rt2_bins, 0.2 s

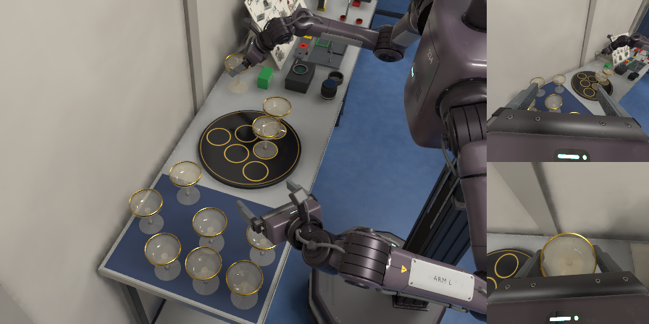R 607 -413 156, 67 -7 -74, -10 -99 0, 91. L 455 300 383, 55 -76 -34, -82 -57 -3, 110. Camera 443 878 1178, 7 -64 -76, -99 -11 1

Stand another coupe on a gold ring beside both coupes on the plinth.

0 118 161 134 128 129 125 65 128 128 128 128 128 128 0
